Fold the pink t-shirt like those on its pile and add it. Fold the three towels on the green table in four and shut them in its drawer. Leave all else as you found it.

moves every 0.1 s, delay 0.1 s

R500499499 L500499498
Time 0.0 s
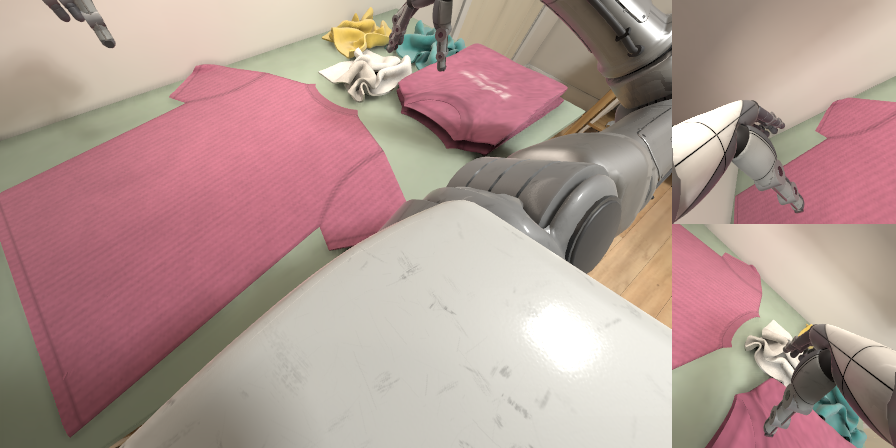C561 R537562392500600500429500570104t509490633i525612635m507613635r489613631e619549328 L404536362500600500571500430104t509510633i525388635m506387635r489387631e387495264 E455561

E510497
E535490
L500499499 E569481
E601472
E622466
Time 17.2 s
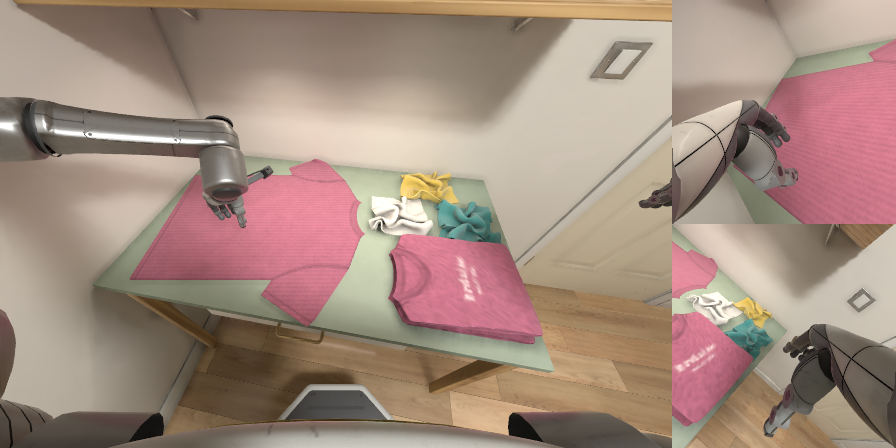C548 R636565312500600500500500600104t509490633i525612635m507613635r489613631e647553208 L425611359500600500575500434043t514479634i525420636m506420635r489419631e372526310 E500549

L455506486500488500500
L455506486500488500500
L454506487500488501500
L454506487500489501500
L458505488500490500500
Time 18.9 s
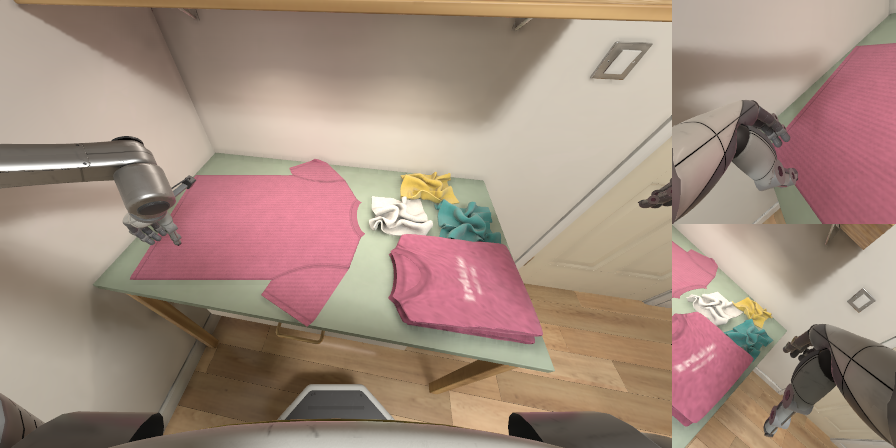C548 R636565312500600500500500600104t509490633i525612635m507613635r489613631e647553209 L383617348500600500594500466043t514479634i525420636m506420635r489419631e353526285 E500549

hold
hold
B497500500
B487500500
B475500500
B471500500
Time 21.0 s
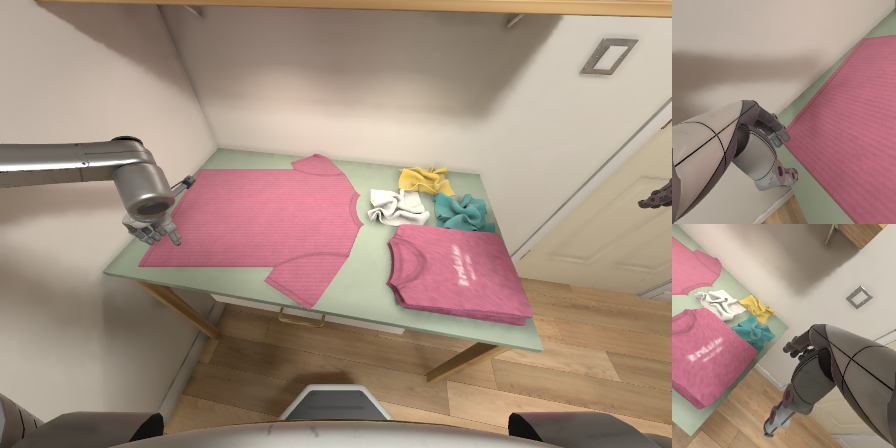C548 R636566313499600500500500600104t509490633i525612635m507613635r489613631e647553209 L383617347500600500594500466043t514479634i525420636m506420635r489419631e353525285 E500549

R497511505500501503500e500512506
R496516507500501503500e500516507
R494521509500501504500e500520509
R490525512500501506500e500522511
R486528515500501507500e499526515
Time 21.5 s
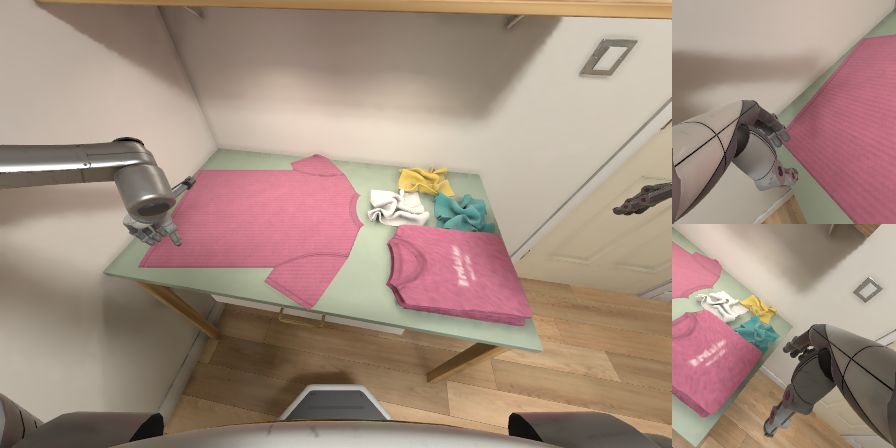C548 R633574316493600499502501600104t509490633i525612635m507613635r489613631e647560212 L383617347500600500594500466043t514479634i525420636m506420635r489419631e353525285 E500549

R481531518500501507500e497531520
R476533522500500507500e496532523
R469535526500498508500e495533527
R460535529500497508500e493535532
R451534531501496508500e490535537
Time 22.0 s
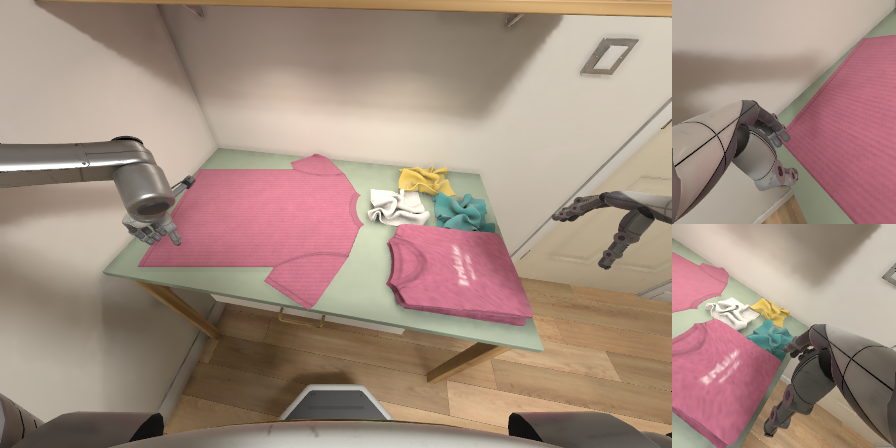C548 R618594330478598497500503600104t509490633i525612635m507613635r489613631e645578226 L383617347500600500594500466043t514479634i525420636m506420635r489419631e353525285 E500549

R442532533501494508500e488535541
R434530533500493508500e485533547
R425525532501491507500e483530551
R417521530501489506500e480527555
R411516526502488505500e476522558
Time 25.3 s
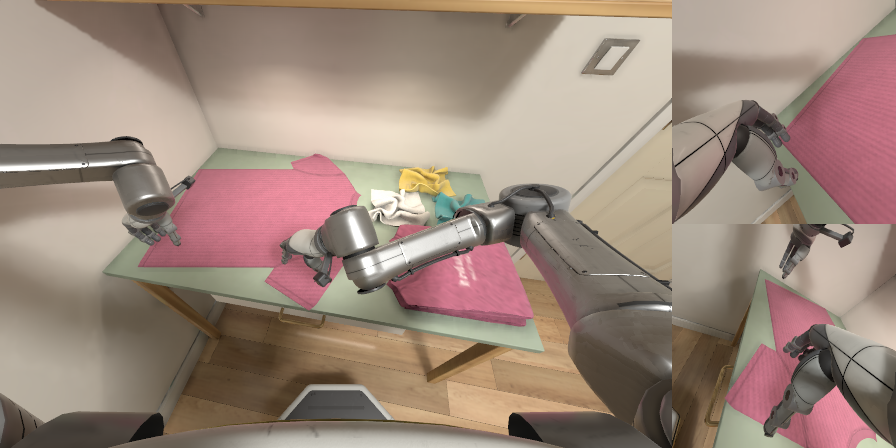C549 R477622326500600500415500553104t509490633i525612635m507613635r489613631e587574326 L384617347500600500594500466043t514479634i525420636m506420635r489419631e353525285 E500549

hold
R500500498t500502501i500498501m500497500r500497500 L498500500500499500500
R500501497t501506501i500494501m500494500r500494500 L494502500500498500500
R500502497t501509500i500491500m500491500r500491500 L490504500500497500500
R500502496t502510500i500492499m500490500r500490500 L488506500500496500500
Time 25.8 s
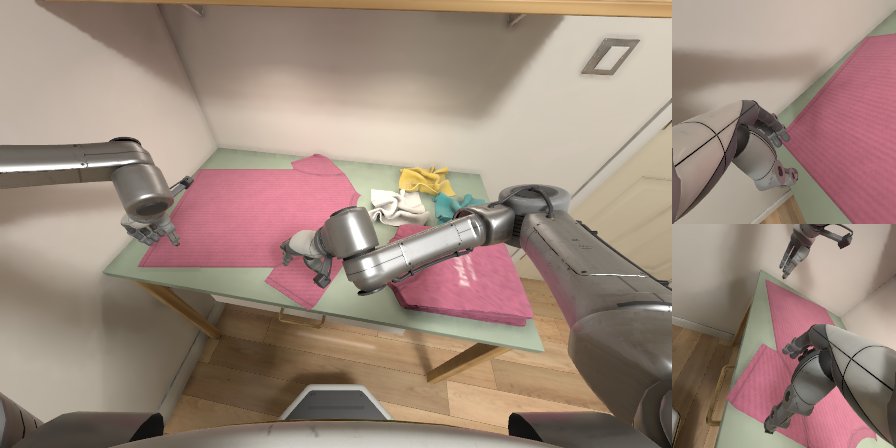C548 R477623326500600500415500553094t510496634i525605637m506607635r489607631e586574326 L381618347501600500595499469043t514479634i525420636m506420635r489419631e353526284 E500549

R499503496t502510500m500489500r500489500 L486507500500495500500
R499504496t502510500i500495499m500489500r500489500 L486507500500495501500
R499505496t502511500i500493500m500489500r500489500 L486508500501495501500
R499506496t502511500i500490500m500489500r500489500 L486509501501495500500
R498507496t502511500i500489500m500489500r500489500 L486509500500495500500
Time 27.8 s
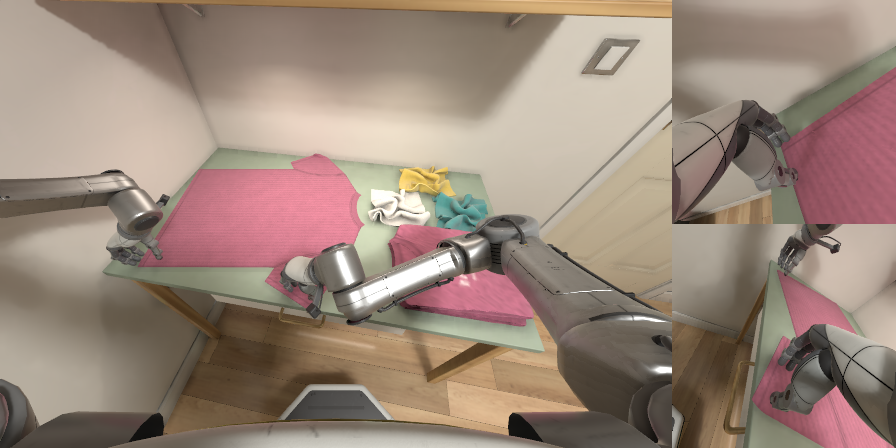C548 R472642320500600500415500553043t514521634i525581636m506581636r489581631e582589321 L355642349500600500600500500043t514479634i525420636m506420635r489419631e353538286 E500549

L499501499
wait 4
L501498499
hold
hold
hold
R500501499 L501500499
R500502499 L501501499
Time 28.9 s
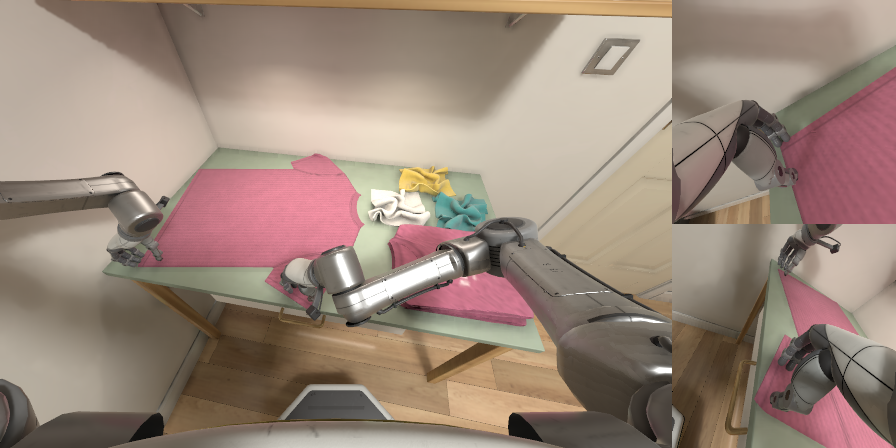C548 R472643320500600500415500553043t514521634i525581636m506581636r489581631e582590320 L355643348500600500600500501043t514479634i525420636m506420635r489419631e353538286 E500549

R501504499 L501503499
R501505499 L501504499
R501505499 L501505499
R501505499 L501504499
R501504499 L501503499
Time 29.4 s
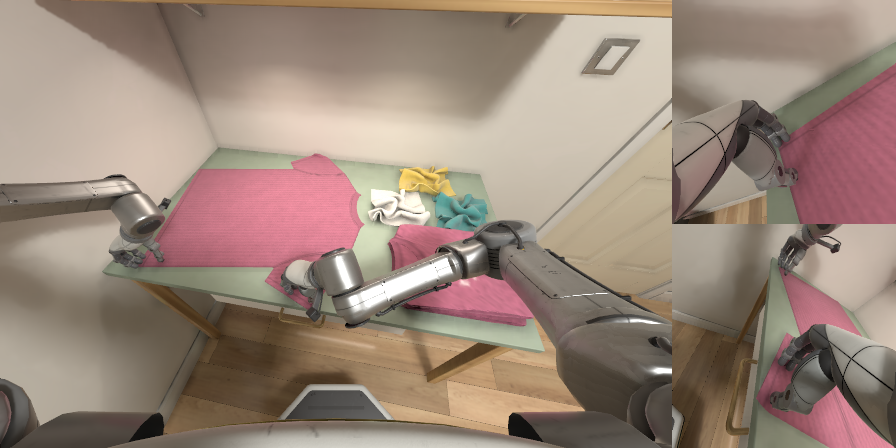C548 R472645320500600500415500553043t514521634i525581636m506581636r489581631e582591319 L355645348500600500600500501043t514479634i525420636m506420635r489419631e353540287 E500549

R501502499 L501502499
R501501499
hold
hold
Rt501503500i500496500m500496500r500496500 Lt501497500i500504500m500503500r500504500
Rt501505500i500494500m500495500r500495500 Lt501495500i500505500m500505500r500505500
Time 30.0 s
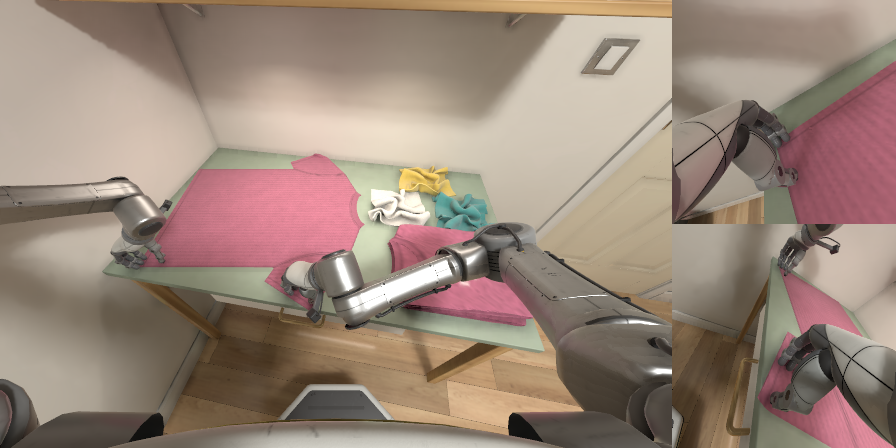C548 R472646320500600500415500553042t514522634i525580636m506580635r489581631e582592319 L355646349500600500600500501043t514479634i525420636m506420635r489420631e353540287 E500549

Rm500495500r500495500 Li500505500m500505500r500505500
Rt501504500i500493500m500495500r500495500 Lt501496500i500506500m500505500r500505500
Rt501504500i500493500m500495500r500495500 Lt501496500i500506500m500505500r500505500
Ri500493499m500495500r500495500 Lt501496500i500506500m500505500r500505500
Rt501504500i500492499m500494500r500495500 Lt501496500i500507499m500505500r500505500
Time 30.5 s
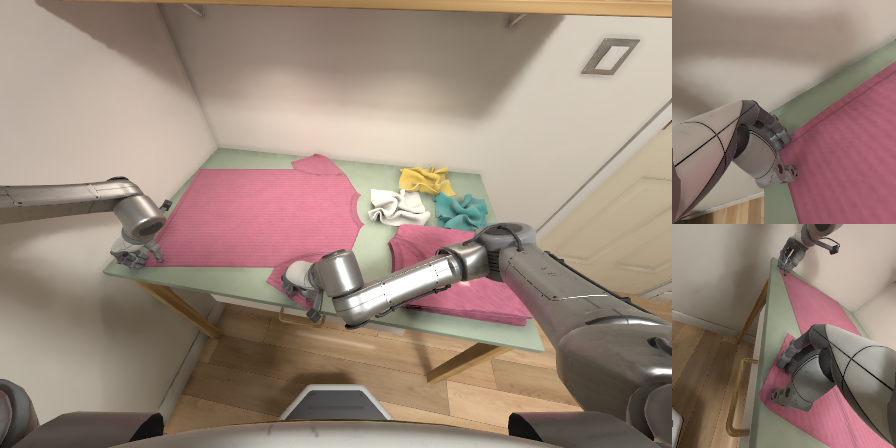C548 R472646320499600500415499553029t515528634i525573636m506573636r489572631e582592319 L355646349500600500600500501030t515473634i525426636m506428635r489428631e353540287 E500549

Rt501504500i500492499m500494499r500495500 Lt501495500i500507499m500505500r500505500
Rt501504500m500494500r500495500 Lt501495500i500507500m500505500r500505500
Rt501504500i500494500m500494500r500495500 Lt501495500i500505500m500505500r500505500
Rt501505500i500494500m500495500r500495500 Lt501494500i500506500m500505500r500505500
Rt501505500i500494500m500494499r500495500 Lt501494500i500507500m500505500r500505500
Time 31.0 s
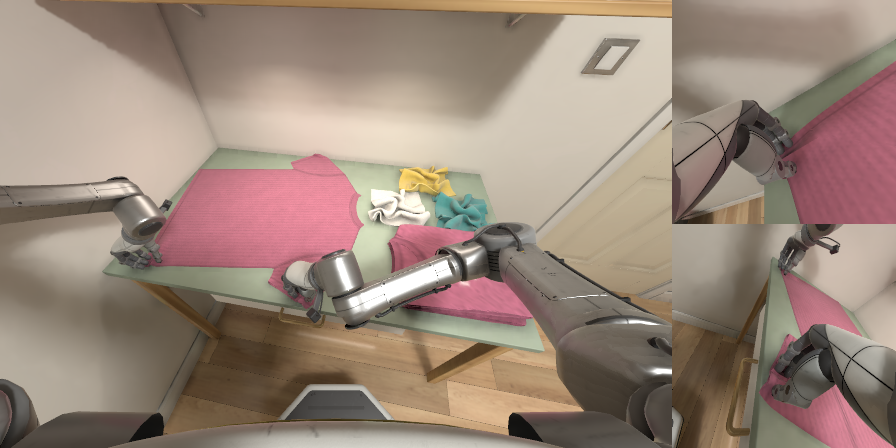C548 R472646320500600500415499553017t516533634i525565636m506566636r489565631e582592319 L355646349500600500600500501018t515469635i525433636m506436635r489436631e353540287 E500549

Rt501505500i500493499m500494499r500495500 Lt501493500i499507500m500505500r500505500
Rt501505500i500493499m500494499r500495500 Lt501493499i499508499m500505500r500505500
Rt501505500i500493500m500494500r500495500 Lt501492500i499509499m500505500r500505500
Rt501505500i500494500m500494500r500495500 Lt501492499i500508499m500506500r500505500
Rt501505500i499493499m500494500r500494500 Li500508499m500506500r500505500
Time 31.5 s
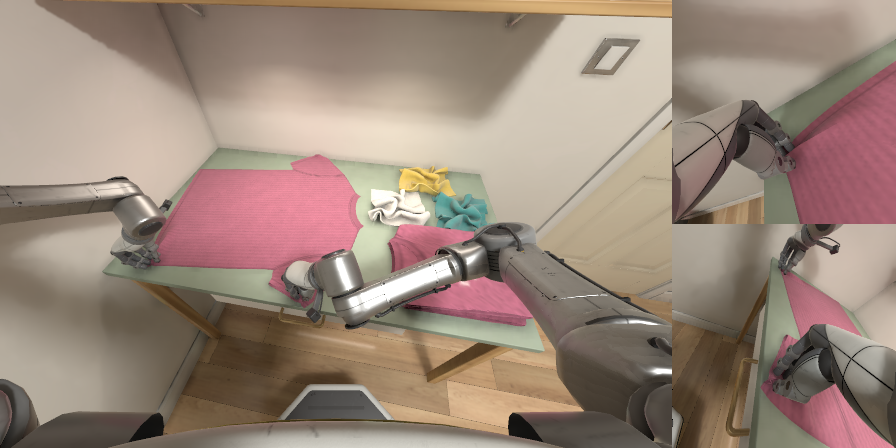C548 R472646320500600500415499553003t517539635i526558637m507560636r489557632e582592319 L355646349500600500600500501004t516462636i525441637m506443636r489444632e353540287 E500549

Rt501505500i499493498m500493499r500494500 Lt502491499i500508498m500506499r500505500
Rt501507500m500498499 Lt502483494i498510496m500504497
Rt501508499 Lt504469488i495516493m499508495
Rt501511497i498494498m499494498 Lt506458480i493521490m499513493
Rt503524490i496486494m499489496 Lt505459481i495522490
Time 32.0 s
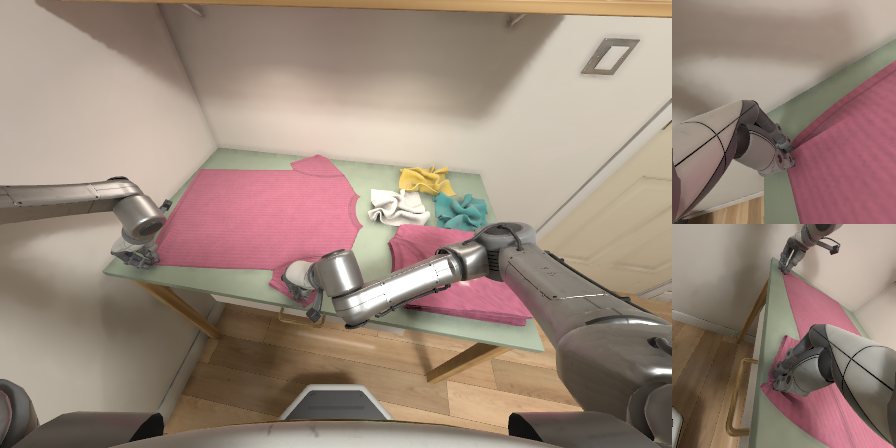C548 R472646320500600500415500552000t517541636i526555636m507559636r489551632e582592319 L355646349500600500600500501000t517460635i522444636m507446635r489449632e353540287 E500549

Rt505536482i494479490m499486493 Lt505460481i497523489
Rt505539480i494478489m499486493 Lt505461481
Rt505538481 Lt505460481
Rt505537481 Lt505460481
Rt505536481 Lt505460481
Rt505536481 Lt505460480
Rt505536481 Lt505460480
Rt505536482 Lt505460480
Rt505536482 Lt505460480
Rt505536482 Lt505460480
Rt505536481 Lt505460480
R502500499t505536481 L501498499t505460480
R502498497t505536481 L501496498t505460480
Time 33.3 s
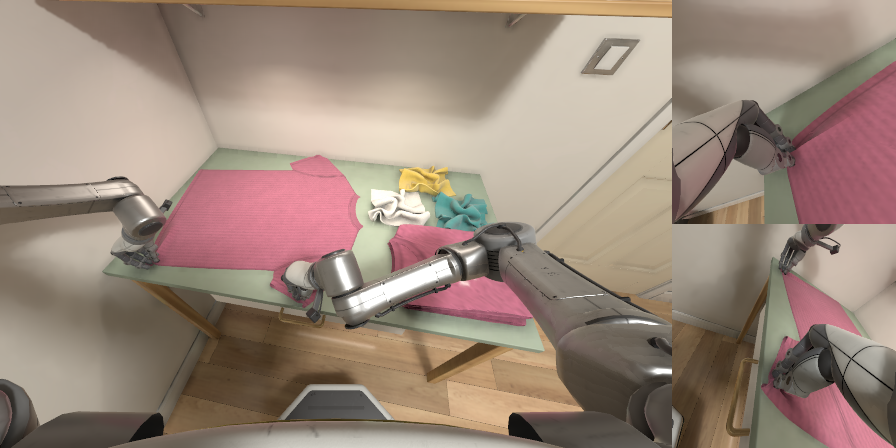C548 R472646320500600500415500552000t517543635i526555636m505555636r489551632e582592319 L355646349500600500600500501000t517459635i526446636m509445636r489449632e353540287 E500549

R501495495t505536482 L500493496t505460480
R501491493t505535482 L500490493t505460480
R501490492t504535482 L501489491t505460480
R501493491t504535482 L501491491t505460480
R501496490t504535482 L501495490t505460480
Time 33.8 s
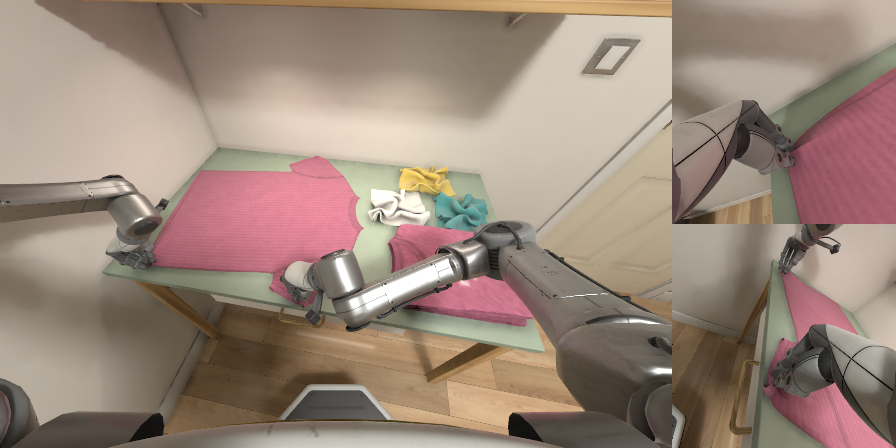C548 R472643318500600500415500553000t518545634i526555636m505554635r489551632e581592319 L355642346500600500600500501000t517459635i526446636m509445636r489449632e352537284 E500549

R501497489t504535482 L500497490t505460480
R501498488t504534482 L500498488t505460480
R501499487t504534482 L501498488t505460480
R501499487t504534482 L501498487t505460480
R501499487t504534482 L500498487t505460480e499496497
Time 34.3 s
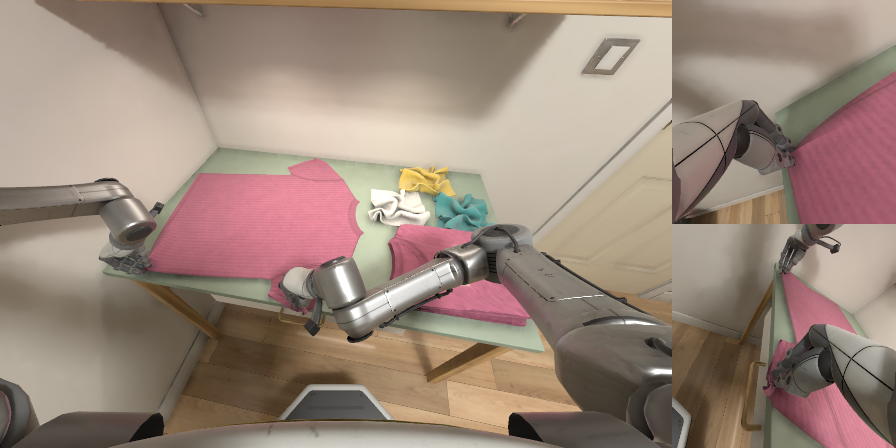C548 R472642312500600500415500553000t518545634i526555636m505554635r489551632e581594318 L355642341500600500600500501000t517459635i526446636m509445636r489449632e350536281 E500549

R501499486t504534482 L501499486t505460480
R501499485t504534482e497503499 L501499486t505460480
R501499485t504534482 L500499485t505460480
R501500485t504534482 L500498484t505460480
R501499485t504534482 L501499485t505460480
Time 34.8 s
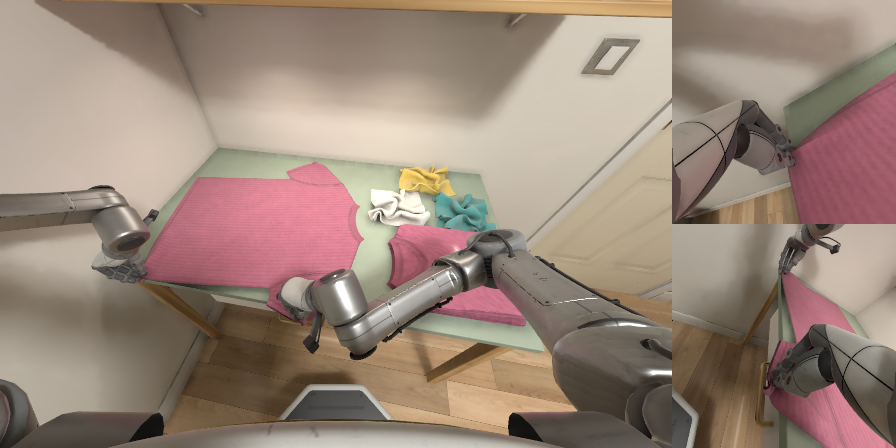C548 R472642306500600500415500553000t518545634i526555636m505554635r489551632e579596317 L355642334500600500600500501000t517459635i526446636m509445636r489449632e349534278 E500549

R501499486t504534482 L501499486t505460480
R501500488t504534482 L501499488t505460480
R501500490t504534482 L501499490t505460480
R501499493t504534482 L500499494t505460480
Rt504534482 L500498497t505460480
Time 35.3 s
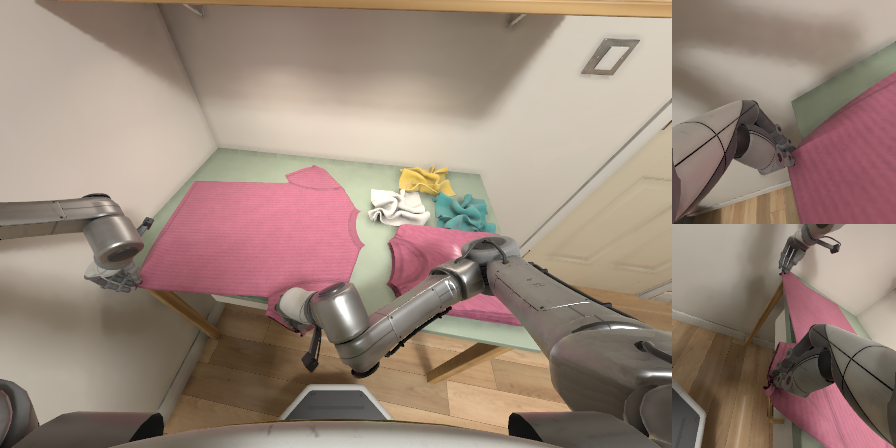C548 R472642300500600500415500553000t518545634i526555636m505554635r489551632e578600315 L355642328500600500600500501000t517459635i526446636m509445636r489449632e348533274 E500549

Rt504534482 Lt505460480
Rt504534482 Lt505460480
Rt504534482 Lt505460480
Rt504534482 L501499499t505460480
Rt504534482 Lt505460480
Rt504534482 Lt505460480
R501497501t504534482 L501497500t505460480
R501493503t504534482 L501495500t505460480
R500487507t504534482 L501493502499500500500t505460480
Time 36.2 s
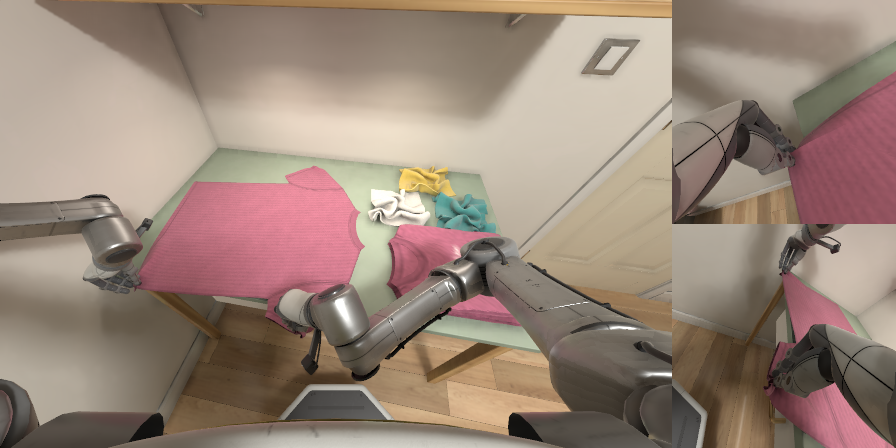C548 R472641299500600500415500553000t518545634i526555636m505554635r489551632e577600315 L355641328500600500600500501000t517459635i526446636m509445636r489449632e348532274 E500549

R500482510499500500500t504534482e499482513 L502491503498500500500t505460480
R499479513t504534482 L502489504498500500500t505460480
R499477516499500500500t504534482 L502488505498500500500t505460480
R499477517t504534482 L502487506498500500500t505460480
R500478518499500500500t504534482 L502488507497500500500t505460480
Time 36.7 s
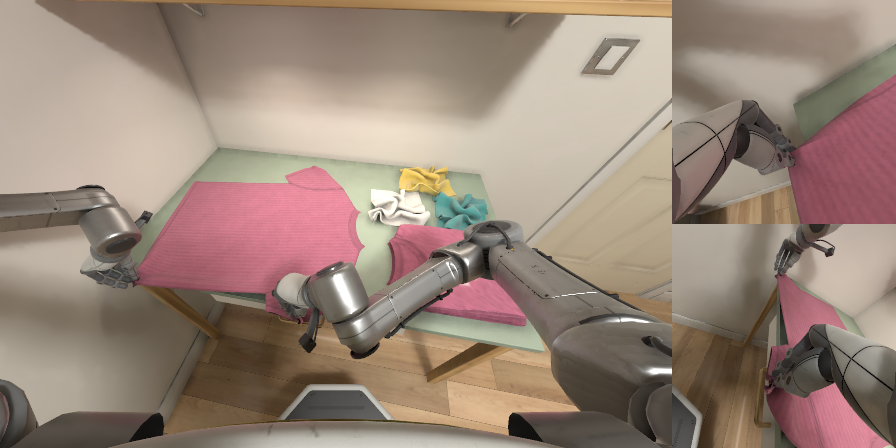C548 R471631306500600499415501552000t518545634i526555636m505553635r489551632e577589322 L356636330500600497600500501000t517459635i526446636m509445636r489449632e348530274 E500549

R500479518t504534482 L502489507t505460480
R499480519499500500500t504534482 L502490508498500501500t505460480
R499481520t504534482 L502490508498500501500t505460480
R500482521t504534482 L502491509497500500500t505460480
R500483521499500500500t504534482 L502491509497500500500t505460480
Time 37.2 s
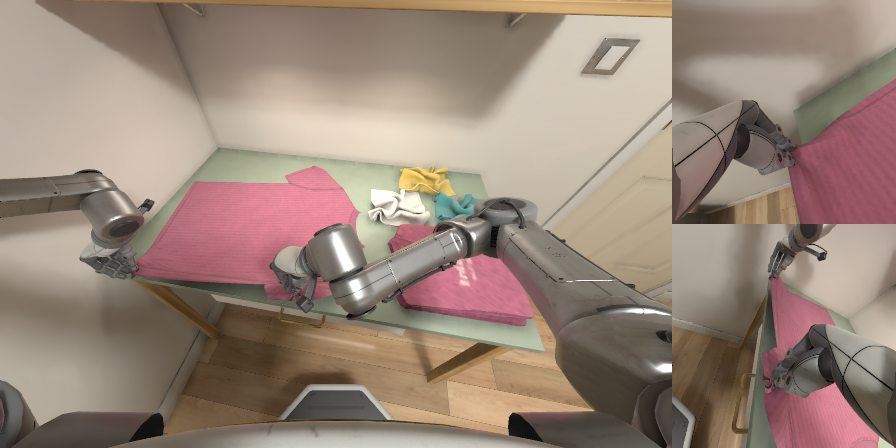C548 R471621317500600497415502552000t518545634i526555636m505553635r489551632e579579327 L356631334500600492600500501000t517459635i526446636m509445636r489449632e349530277 E500549

R500484522t504534482e504476508 L502491510497500500500t505460480
R500483523499500501500t504534482e504476507 L501492512497501500500t505460480
R500483524499500501500t504534482e503480505 L501492513497500500500t505460480
R500484524t504534482 L502492513497500500500t505460480
R500485525499500500500t504534482 L502492514497500500500t505460480
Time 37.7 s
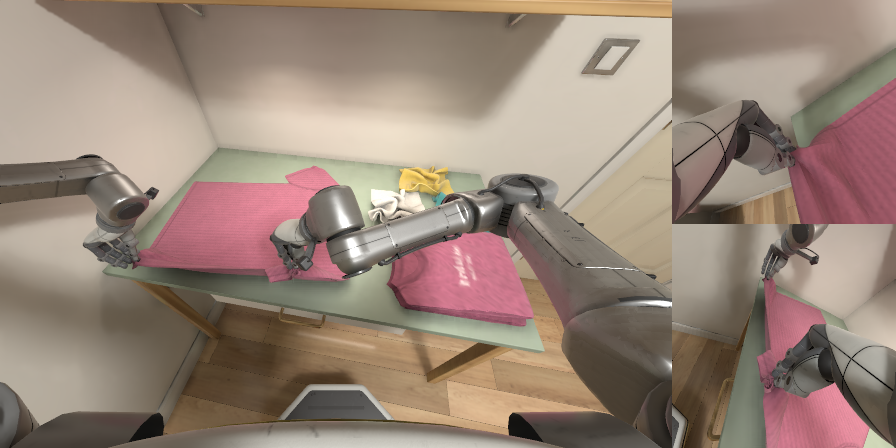C549 R470613329500600495415503552000t518545634i526555636m505553635r489551632e580568330 L357628340500599486600500501000t517459635i526446636m509445636r489449632e351530282 E500549

R500486525t504534482 L501493514497500501500t505460480
R500487526499500500500t504534482 L501494514497500501500t505460480
R500490526t504534482 L501495514497500500500t505460480
R500492526499501500500t504534482 L501495514497500500500t505460480
R500494525499501501500t504534482 L501496513497500500500t505460480
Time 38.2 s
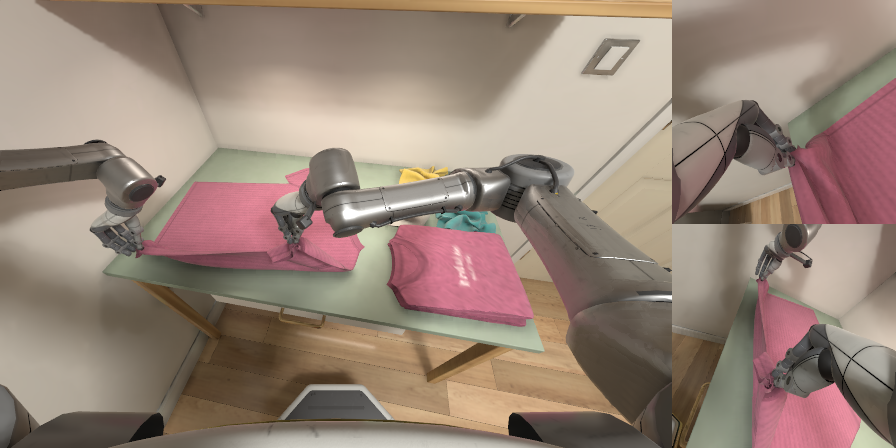C549 R469607343501600492415504552000t518545634i526555636m505553635r489551632e580560332 L357625348500598480600500501000t517459635i526446636m509445636r489449632e355532288 E500549

R501497525499500501500t504534482 L502498513497500500500t505460480
R501501525t504534482 L502499513497501501500t505460480
R501503526499500500500t504534482 L502500513497501501500t505460480
R500505527t504534482 L502502512497500500500t505460480
R500507527499500500500t504534482 L501503512497500500500t505460480
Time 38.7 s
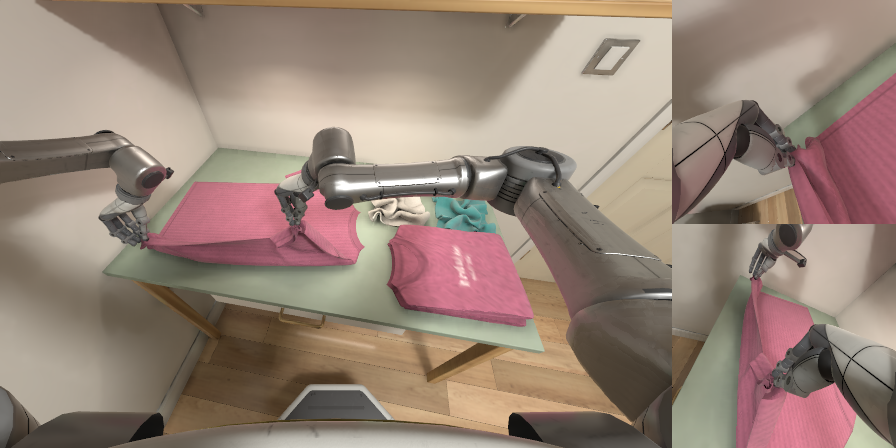C549 R469608357500599490415506552000t518545634i526555636m505553635r489551632e578558333 L357625355500597474600500500000t517459635i526446636m509445636r489449632e359535296 E500549

R500508526t504534482 L501503512498500500500t505460480
R500509526t504534482 L501503512498500500500t505460480
R501511526500500500500t504534482 L501504511497500501500t505460480
R501512525499500500500t504534482e487500503 L502505511497500501500t505460480
R501513524t504534482 L501505511497500500500t505460480
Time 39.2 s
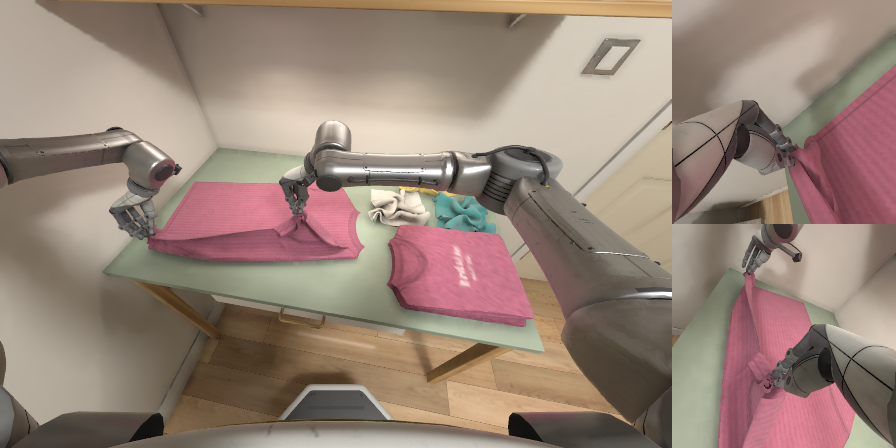C549 R469612370500599488415507552000t518545634i526555636m505553635r489551632e574559334 L357627361500595469600500501000t517459635i526446636m509445636r489449632e363538301 E500549

R501512523500501501500t504534482 L501505510497500500500t505460480
R501513521t504534482 L501505509t505460480
R501514521499500500500t504534482 L501505509498501501500t505460480
R501515519t504534482 L501505509t505460480
R500516519t504534482 L501507508498500500500t505460480
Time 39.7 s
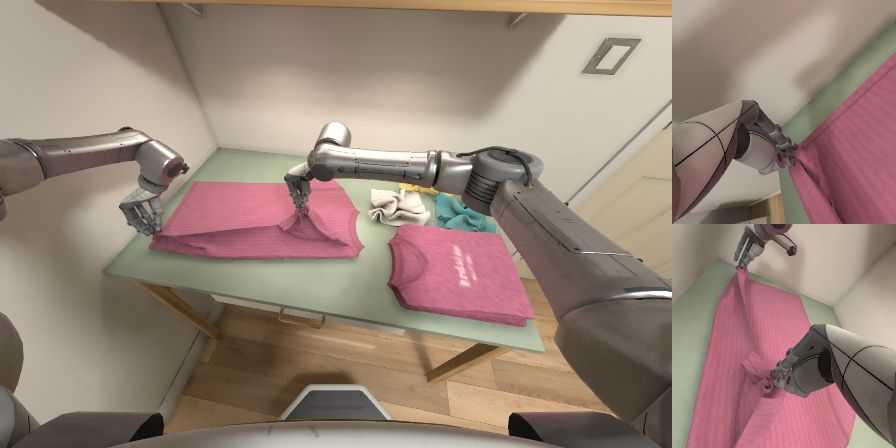C549 R468621383500599485415508551000t518545634i526555636m505553635r489551632e566561334 L357631367500593463600500500000t517459635i526446636m509445636r489449632e370543309 E500549

R501518518500501500500t504534482 L501508507t505460480
R501519518t504534482 L502508507498500500500t505460480
R501520516500500500500t504534482 L501509507t505460480
R501522516t504534482 L501510507499500501500t505460480
R501522515500500500500t504534482 L501510506499500501500t505460480
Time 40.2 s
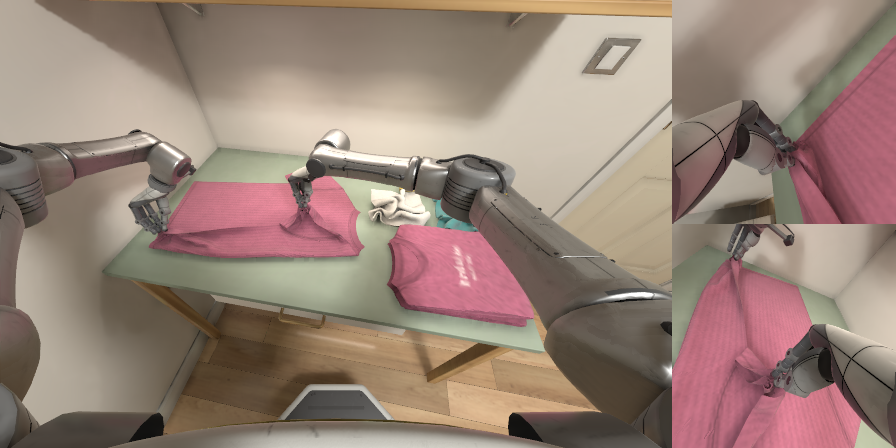C549 R468631393500599484415509552000t518545634i526555636m505553635r489551632e557567334 L357636371500592460600500501000t517459635i526446636m509445636r489449632e376549314 E500549

R501520512t504534482 L501508504499500500500t505460480
R501515509500500500500t504534482 L501506503499501500500t505460480
R501511505t504534482 L501504502t505460480
R501506503t504534482 L501502500t505460480
R501502500t504534482 L501500499500500500500t505460480
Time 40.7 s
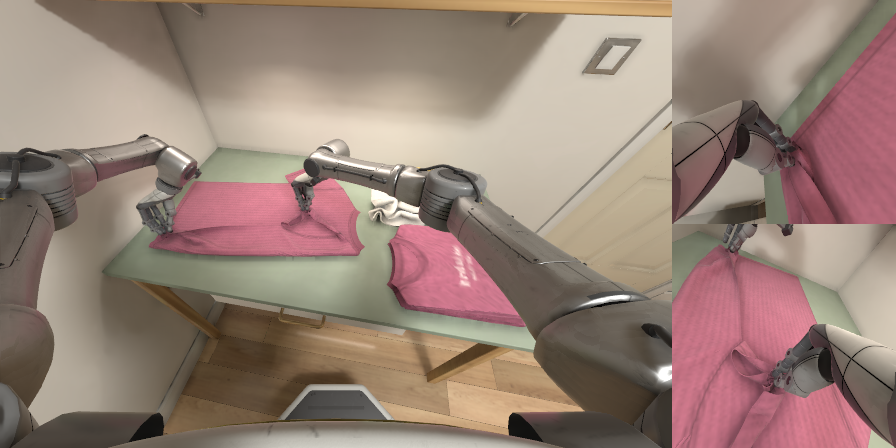C549 R469640399500598483415509551000t518545634i526555636m505553635r489551632e549571332 L357640374500591458600500500000t517459635i526446636m509445636r489449632e380553316 E500549

Rt504534482 Lt505460480
Rt504534482 Lt505460480
Rt504534482 Lt505460480
Rt504534482 Lt505460480
Rt504534482 Lt505460480
Rt504534482 Lt505460480
Rt504534482 Lt505460480
R501496498t504534482 L501497498t505460480
R501491497t504534482 L501494498t505460480
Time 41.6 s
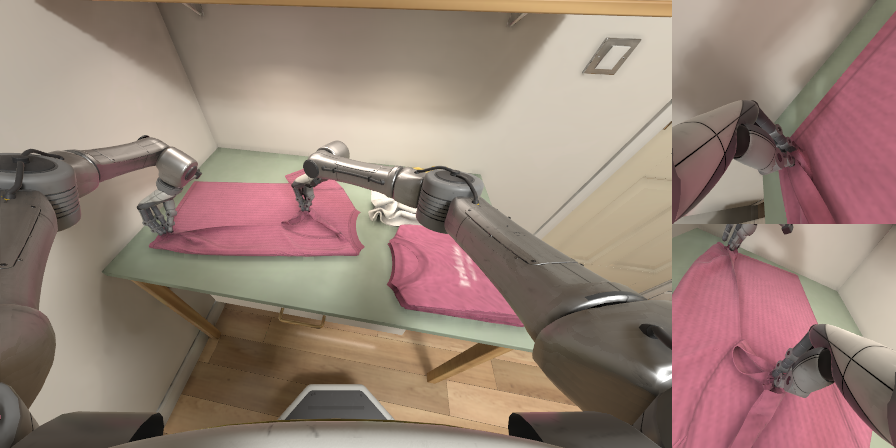C549 R468641399500599483415509551000t518545634i526555636m505553635r489551632e549570332 L357640374500591458600500500000t517459635i526446636m509445636r489449632e380553316 E500549

R501485496t504534482 L500490498t505460480
R501480494t504534482e505489503 L500486497501499500500t505460480
R501478491t504534482e508488504 L500485495502499500500t505460480
R502479489t504534482e510490503 L501487494502500500500t505460480
R501482487t504534482e509493502 L501490493502500500500t505460480
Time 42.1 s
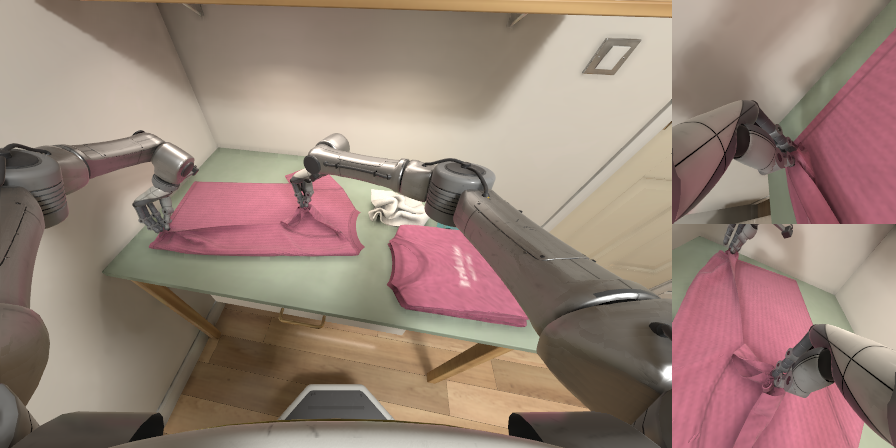C549 R468633397501599483415509552000t518545634i526555636m505553635r489551632e555565334 L357635373500592460600500501000t517459635i526446636m509445636r489449632e376548314 E500549

R501485486t504534482 L501492492502500500500t505460480
R501490484498500500500t504534482 L500495490t505460480
R501495481497500500500t504534482 L499498486498500500500t505460480
R501498482496500500500t504534482 L499500485495500500500t505460480
R501500487495500501500t504534482 L500503488494500500500t505460480
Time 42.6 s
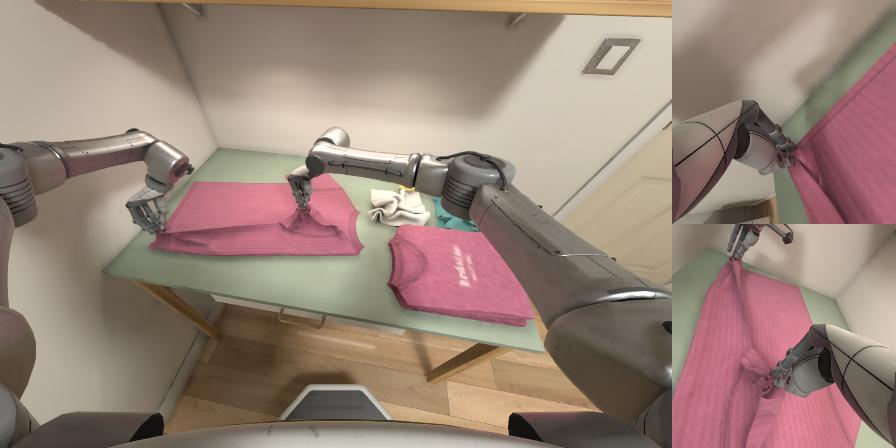C549 R469627390501598482415510552000t518545634i526555636m505553635r489551632e561564334 L357633369500592461600500501000t517459635i526446636m509445636r489449632e372545311 E500549

R501502493496500501500t504534482 L501505493494500500500t505460480
R501507498497500500500t504534482 L501506497495500500500t505460480
R501511502497500500500t504534482 L501507500496500500500t505460480
R500516505t504534482 L500507501496500500500t505460480
R501519508499500500500t504534482 L501508502496500500500t505460480
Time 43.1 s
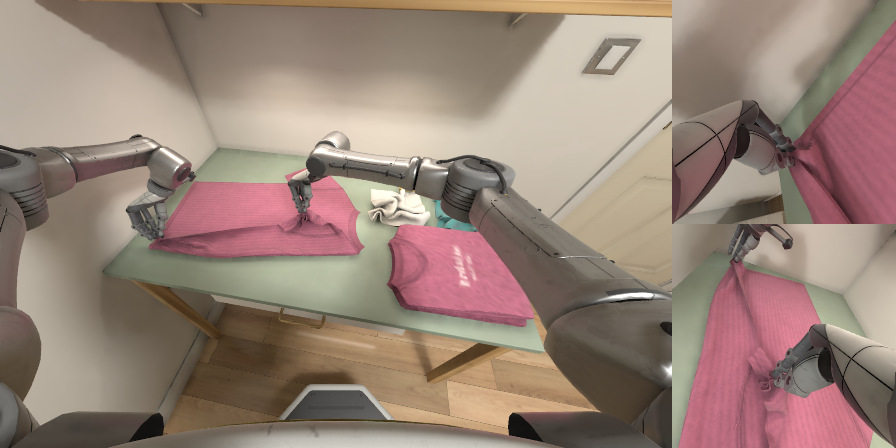C549 R468631387500597475415513551000t518545634i526555636m505553635r489551632e558567334 L357637365500588452600500501000t517459635i526446636m509445636r489449632e376550314 E500549

R501520510499500500500t504534482 L501507502497500500500t505460480
R501517512499500500500t504534482 L501507502498500500500t505460480
R501514510t504534482 L500505502t505460480
R501509506500500500500t504534482 L500503501499501501500t505460480
Rt504534482 Lt505460480
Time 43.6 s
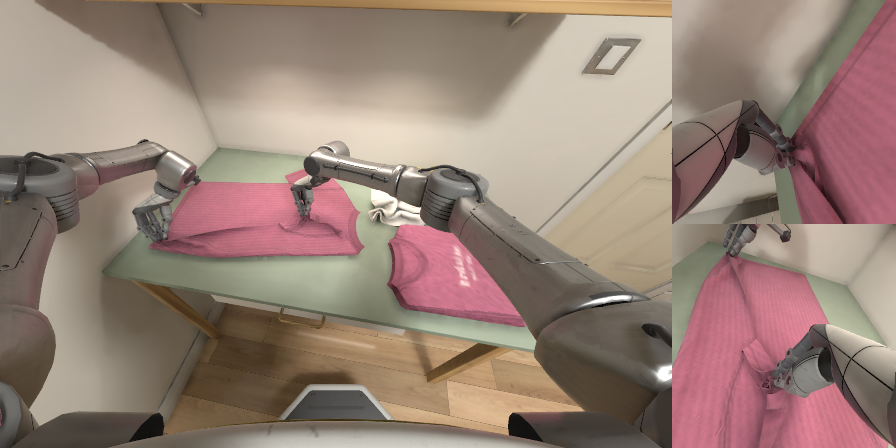C549 R469641393500596472415515550000t518545634i526555636m505553635r489551632e549571332 L356641367501585448600500501000t517459635i526446636m509445636r489449632e380554317 E500549

Rt504534482 Lt505460480
Rt504534482 Lt505460480
R501499499t504534482 Lt505460480
Rt504534482 Lt505460480
Rt504534482 Lt505460480
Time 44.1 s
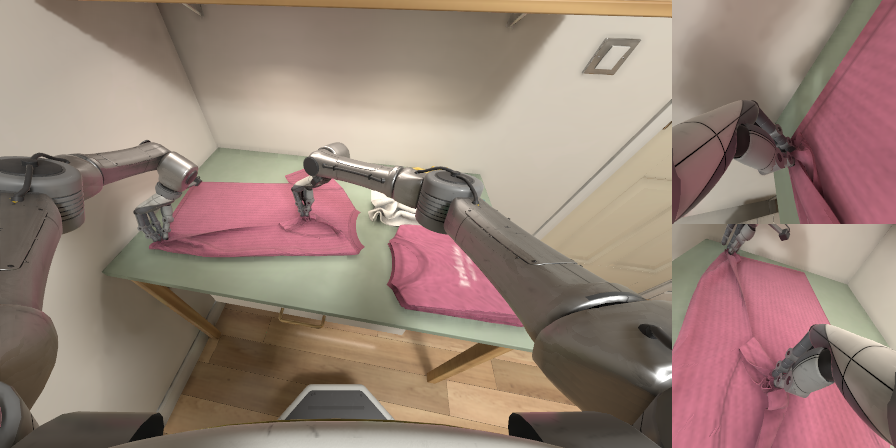C549 R468642394500596472415514550000t518545634i526555636m505553635r489551632e549571332 L356641367500585447600500500000t517459635i526446636m509445636r489449632e381554317 E500549

Rt504534482 Lt505460480
R501495497t504534482 L501497498t505460480
R501490496501500500500t504534482 L501494497502499500500t505460480
R502483494502500500500t504534482e508491504 L501491495503499500500t505460480
R501476491502500500500t504534482e513487504 L501488493504500500500t505460480
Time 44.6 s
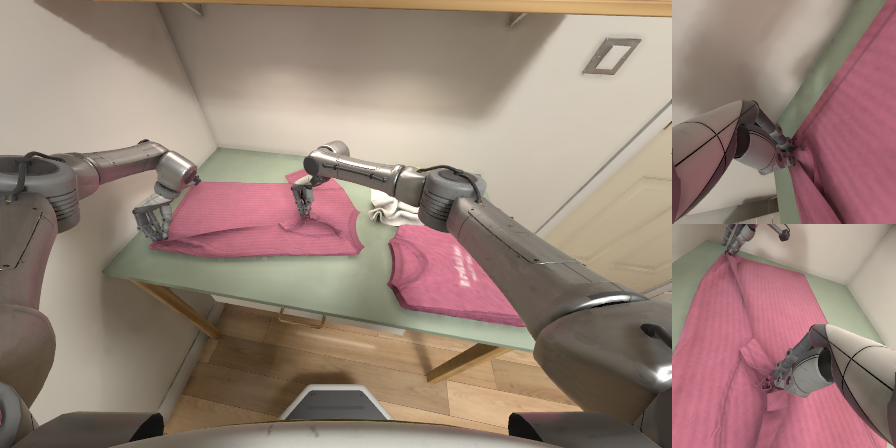C549 R468638393500596474415514550000t518545634i526555636m505553635r489551632e552569333 L356640366500586449600500501000t517459635i526446636m509445636r489449632e378552315 E500549

R501471487502500500500t504534482e516486504 L501486492505500500500t505460480
R501470485502500500500t504534482e518487502 L501486491506500500500t505460480
R502470484503500500500t504534482e517486503 L501486490506500500500t505460480
R502471483503500500500t504534482 L501487490505500500500t505460480
R501473481502500500500t504534482 L501488490505500499500t505460480
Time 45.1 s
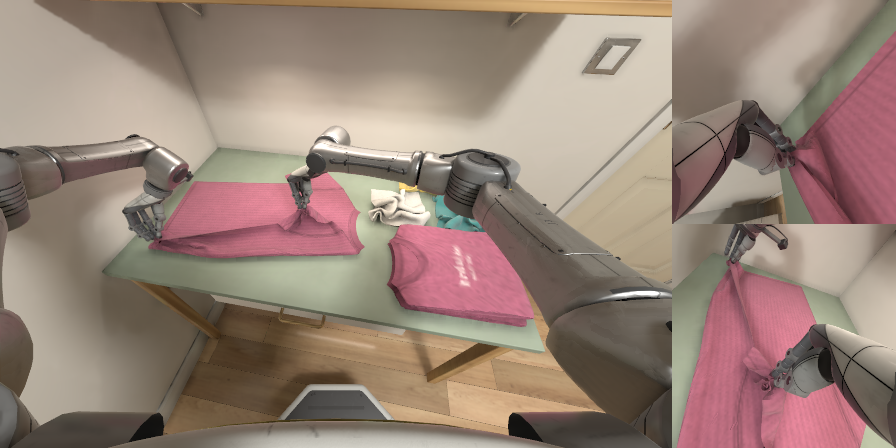C549 R469623386500598479415511551000t518545634i526555636m505553635r489551632e563561335 L356633363499591458600501500000t517459635i526446636m509445636r489449632e369544308 E500549

R501476480502500500500t504534482 L501490489506500499500t505460480
R502478480502500500500t504534482 L501492488506500500500t505460480
R502480479502500501500t504534482 L501493488505500500500t505460480e492491491
R501481477502499501500t504534482 L501494489505500500500t505460480
R501482475502499500500t504534482 L500495488505499500500t505460480
